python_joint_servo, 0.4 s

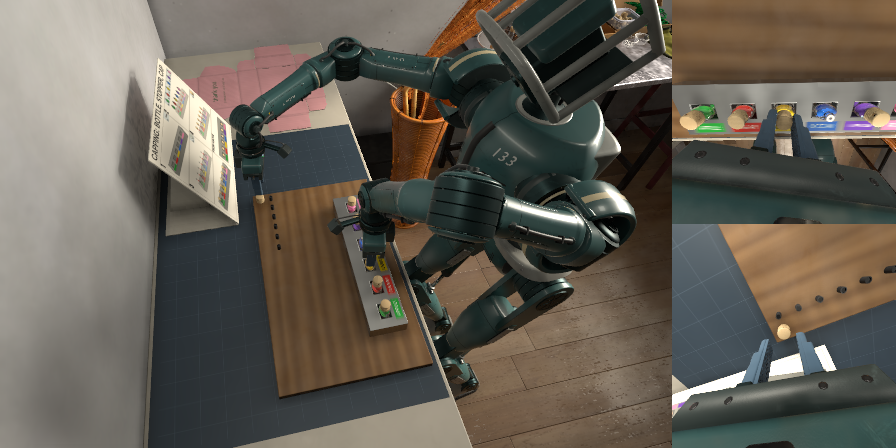R joints 92 36 -101 67 -85 81 -139, 578 -255 79, 0 0 -100, 16 99 0, 35. L joints 125 7 -132 115 -65 46 70, 348 33 81, 0 0 -100, -25 -97 0, 21. Torso joints 369. Base. Camera 551 572 914, -14 -61 -78, -98 22 0
right.servo_j([1.603, 0.620, -1.761, 1.176, -1.479, 1.418, -2.430])
right.gripper.move(0.035)
left.servo_j([2.185, 0.116, -2.308, 2.015, -1.135, 0.801, 1.229])
left.gripper.move(0.021)
torso.move(0.369)
base.move(0.000, 0.000, 0.000)

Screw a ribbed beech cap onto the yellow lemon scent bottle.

right.servo_j([1.605, 0.619, -1.761, 1.175, -1.478, 1.421, -2.431])
left.servo_j([2.080, 0.199, -2.205, 2.017, -1.266, 0.926, 0.319])
left.gripper.move(0.000)
torso.move(0.368)
